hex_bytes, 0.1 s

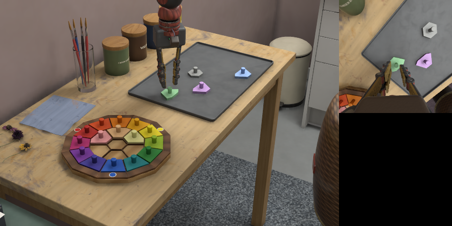R -5 807 1491, -1 100 0, 97 1 23, 27. Base. Camera 1721, 0 53 85, 100 0 0

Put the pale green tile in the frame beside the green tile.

7FA7FE800800800800CC2800800800
